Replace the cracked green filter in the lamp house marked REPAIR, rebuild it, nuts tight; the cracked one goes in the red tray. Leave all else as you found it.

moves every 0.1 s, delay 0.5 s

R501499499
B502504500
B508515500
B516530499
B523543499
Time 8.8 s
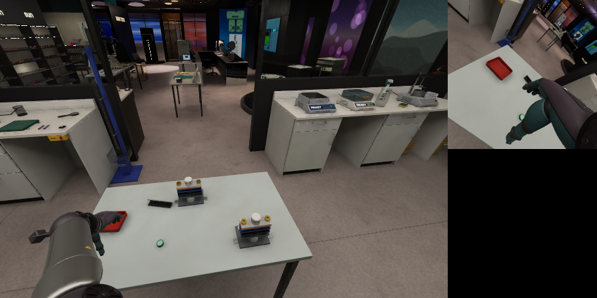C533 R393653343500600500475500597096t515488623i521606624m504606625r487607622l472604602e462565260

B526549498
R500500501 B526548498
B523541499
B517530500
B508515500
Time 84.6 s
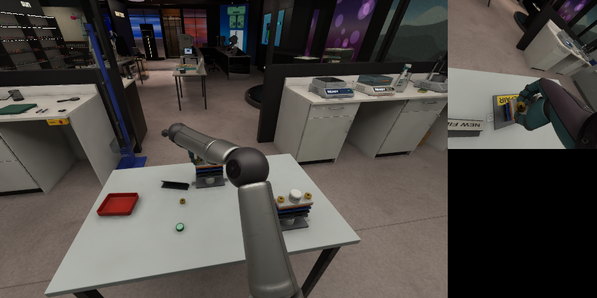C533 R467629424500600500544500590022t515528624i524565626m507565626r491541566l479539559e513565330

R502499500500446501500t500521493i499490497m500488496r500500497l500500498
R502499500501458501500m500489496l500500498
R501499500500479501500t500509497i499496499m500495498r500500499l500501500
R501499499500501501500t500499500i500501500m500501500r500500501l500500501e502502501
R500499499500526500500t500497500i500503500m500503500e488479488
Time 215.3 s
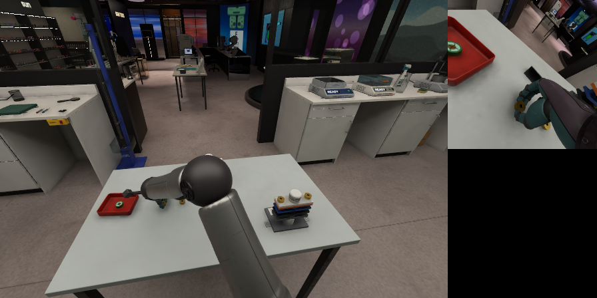C533 R429664388500600500484500599017t515531624i524564625m506563625r490540562l479540556e491560314

R501481499
R501466499
R501455499i499487496r500501499l500501499
R501445500
R501441499
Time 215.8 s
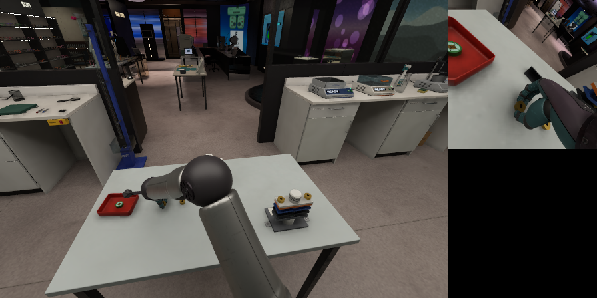C533 R429664388500600500484500599017t515531624i523564625m505562625r490541558l479541553e491559314

R502440499
R503441500
R509448506500496500500e520491497
R517457515500491500500
R527473525500485500500
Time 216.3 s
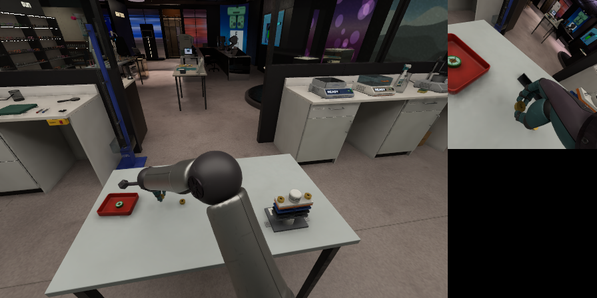C533 R429647388500600500484500599017t515531624i524563625m505562625r490542556l478542551e497553310

R535486532500481500500
R539496535500479500500
R540499536500478500500
R540499536500477500500
R540498536500477500500
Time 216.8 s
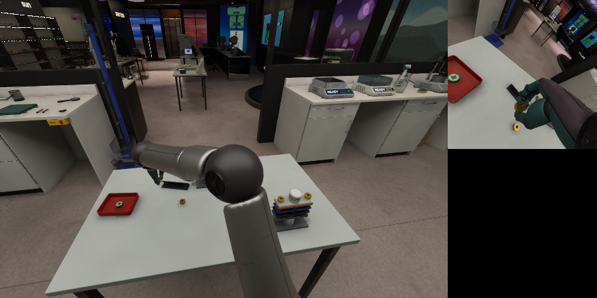C533 R431626390500600500480500598017t515531624i525563625m505562625r490542556l478542551e504549308

R540499536500477500500
R540499536500477500500
R539499535500478501500
R537500533500480501500e528537532
R528505525501485500500
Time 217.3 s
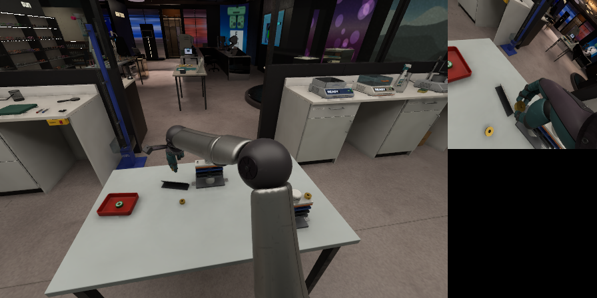C533 R448623406500600500449500586017t515531624i525563625m505562625r490542556l478542551e523553319

R518510515501490500500
R508509506
R503505501500498500500
hold
hold
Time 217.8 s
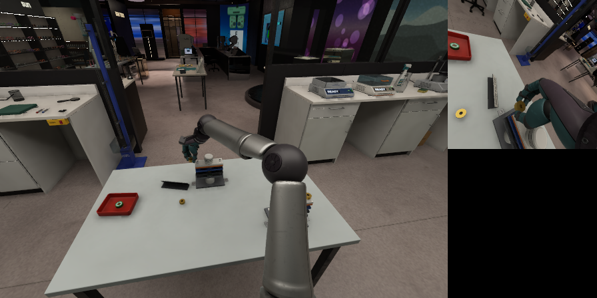C533 R463623420500600499426500567017t515531624i525563625m505562625r490542556l478542551e534564330

hold
hold
hold
hold
R500499498
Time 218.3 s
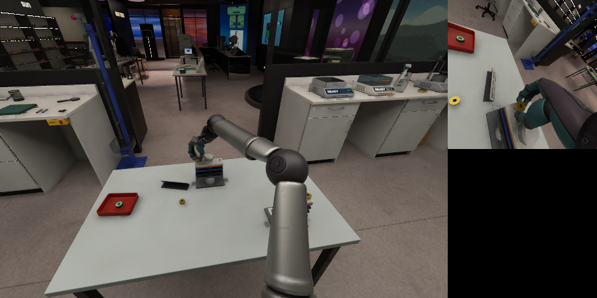C533 R467626424500600500420500560017t515531624i525563625m505562625r490542556l478542551e537570335

hold
hold
R501499499
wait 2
R501501500
R501503500
R501505500
R501505499500501500500i497487496m501487495r499501499
R501504499500509500500
R500502499500520500500
R500500498500536500500t502523492m499487495
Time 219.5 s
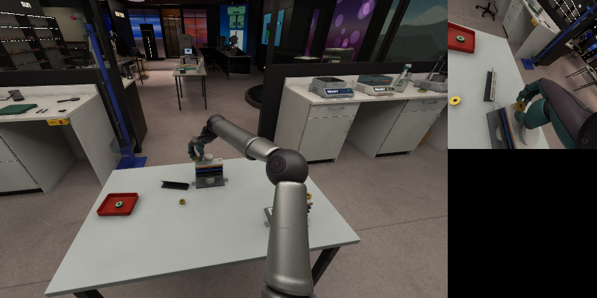C533 R467626424500600500420500560017t515531624i525563625m505562625r490542556l478542551e537570335

R499501497500549500500t502521493i497488496m499488495
R500500497500557500500
R500500498500560500500t503520493i498489496m499489495
R500500498500562500500t503519493e435495483
R500499498501565499500
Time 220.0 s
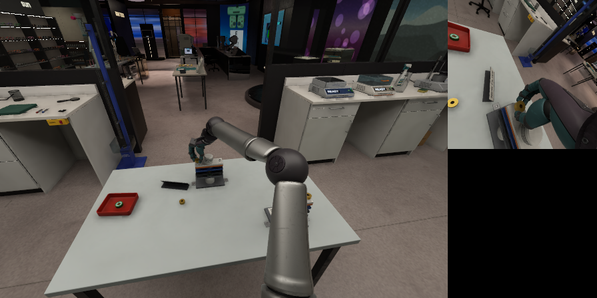C533 R467628424500600500426500568017t515531624i524563625m507563625r489543556l478542551e536568333

R499499499501559499500t503522492i498488496m500488495
R499499498501547499500t503524492i498487496m500488495
R499499498501530499500
R500499498500516499500t504524491
hold
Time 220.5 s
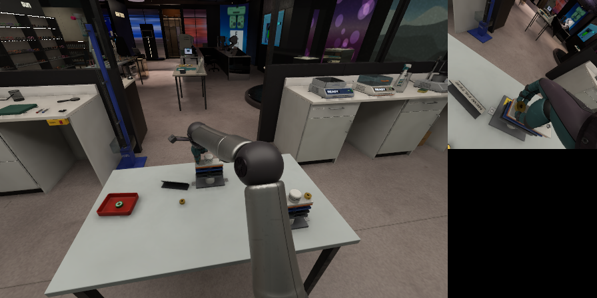C533 R467628424499600499497501600017t514531624i524563625m506563625r489543556l478542551e514557322

hold
Rt504523492i497488496
R500499499t504521493m499488495
R500499499500494501500t501510497i499494498m500494498
R500499499500485501500t499500500i501500500m500501500
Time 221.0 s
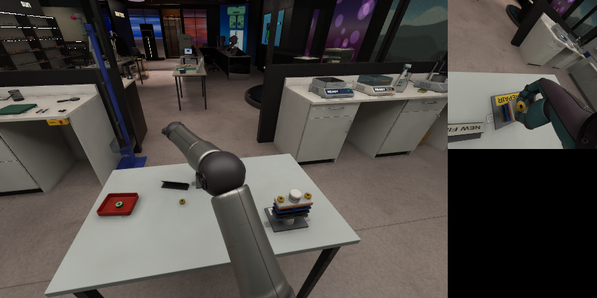C533 R467628424500600501557499582017t514531624i524563625m507563625r489543556l478542551e497564323

R501499499500469501500t500498500i501502500m500503500
R501500499500452500500t500496500i500504500m500504500e544479495
R502500499500441500500t500495500i500505500m500505500r500498502l500499502
R502500498500438500500t500495500i499505500m500504500r500499504l500499503
R502499499500438500500t500497500i500502500r501497505l501498506
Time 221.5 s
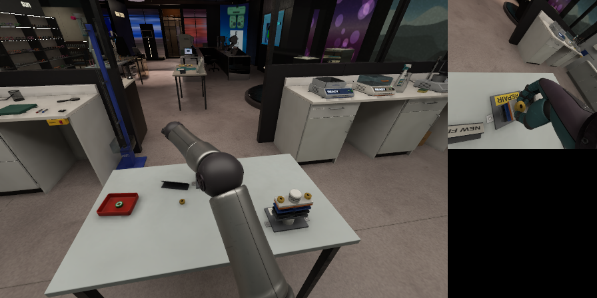C533 R467628424500600500555500583018t515530624i524564625m506563625r489543556l478542551e498563322

R502498500501439501500t500499500m500501500r500499506l501499503
R503497501501442501500t500506500i500495500m500495500r500499507l501498506
R504497501501452502500t500505500
R503497501500467502500t500505500i500495500m500495500
R502499500500491501500t500501500i500499500m500499500e511512509
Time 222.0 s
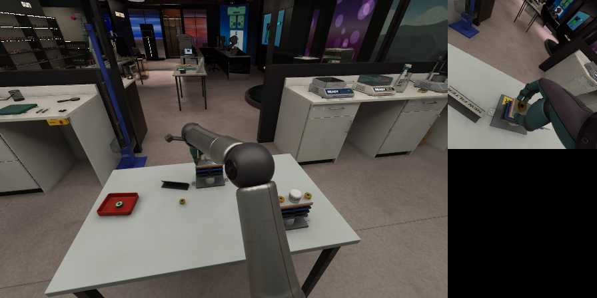C533 R467629424501600499485501599030t515525624i524570625m506570625r490541558l478541553e520557324

R501499499500514501500t501511497i499495498m500495497r500500498l500500499
R500500497500536500500t502520494i498491497m499491496r500500497l501500497
R499500498500550500500t503521493i498490497m499490496
R499499498500558500500i498489497r500500497l501501497
R499498499500561500500t504521492i498488496m500489496r500500497l501501497
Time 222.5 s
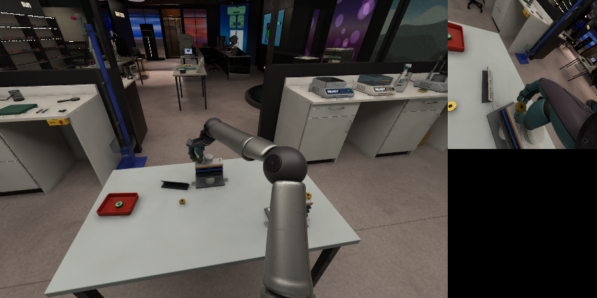C533 R467628424500600500424500565022t515528624i524565626m506566626r490540566l479539560e536568333

R500498499501563500500
R500498500501565500500r500500497l500500498
R499498499502557499500m500490496r500501497l500500498e448521504
R499498499501544499500t503518494i499490497m500492497r500500498
R500498499501520499500t501508498i499496499m500497499r500500501l501500500
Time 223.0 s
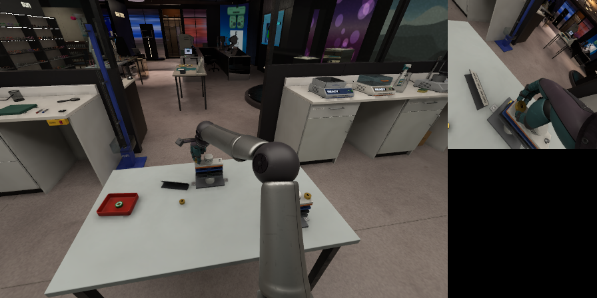C533 R467629424500600499465501594018t514532624i524565625m505564624r490540563l479539557e524558325

R500498499500496500500t500499500i500501500m500501500l500500501
R501498499500470500500t501497500i500503500m500502500
R502499499500451500500t501497500i500504500m500503500l500500501
R502499499500441500500i500503500
R502500499500438500500i500501500
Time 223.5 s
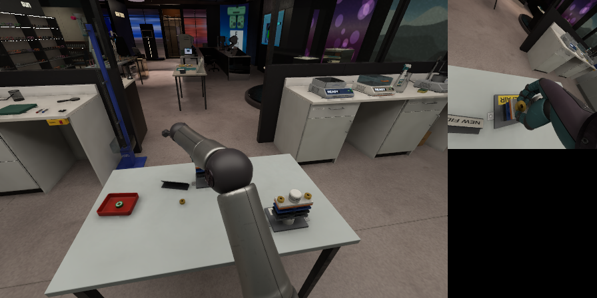C533 R467629424500600500551500586018t514531624i524564625m506564625r490540559l479540553e499563323

R502499500500438500500i500499500
R503499500501439501500t500498500i500499500r500500502l501500502e566525530
R503497500501444502500t501503500i500497500m501496500r500500506l500499505
R503497500501454502500i500496500
R503497500500472502500m501496500
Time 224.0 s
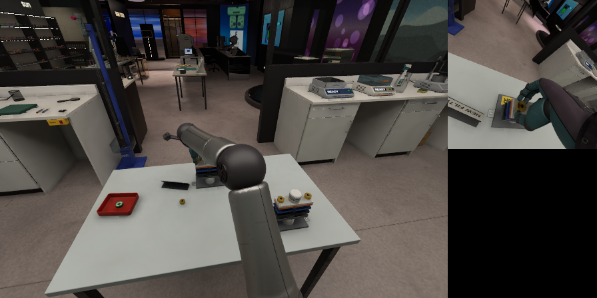C533 R467629424500600499499501600025t514528624i524569625m506568625r490540560l478540555e515557322

R502499500500495501500t500498500i500499500m500499500
R500500499499519500500t500507498i499498499m500496498r500500499l501500499
R499500498499540500500t501515496i499494498m499493497r500500497l501500497
R499500498500553500500t501510498i499496499m500495498
R500499498501559500500t502511497i499495499m500494498r500500497
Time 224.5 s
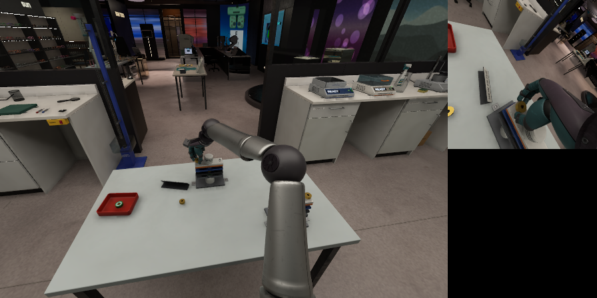C533 R467628424501600500427500568021t515529624i524565625m506566625r490540566l478539559e536567333

R500498499501561500500t503514496i499493498m500492497r500500497l501501497e436486477
R500498499501563500500t503516495i499492498m499491497r500500497
R500498500501564500500t503518494i499490497m499490496r500500497
R500498499501555499500t503521493i498490497m499489496r500500497l500500498
R500498499501540499500t503516495i499492498m500492497
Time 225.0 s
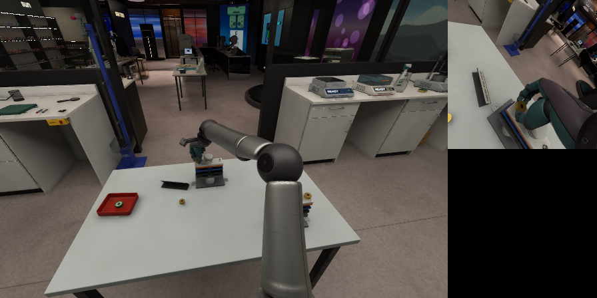C533 R467629424500600499460501592019t514531623i524565625m506565625r490540564l479539557e522558324

R500498499501515499500t501505498i500498499m500498499r500500501l501500500
R501498499500491499500t500499500i500501500m500501500l500500501
R501499499500465500500t500497500i500504500m500503500
R502499499500448500500t500497500m500503500l500500501e548480497
R503500499500440500500
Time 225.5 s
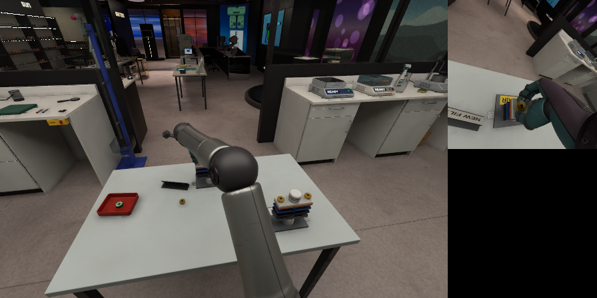C533 R467629424499600500545501589017t514531623i524564625m505564625r490540559l479540554e499562322

R502499499500438500500i499500500
R502499499500438500500t501498500i500501500m500501500r500500502l500500502
R502499500500438501500t501499501m501500500r500500504l500499504
R503498501501445502500t501502501i500497500m501496500r499501505l500499505
R503497501501456502500
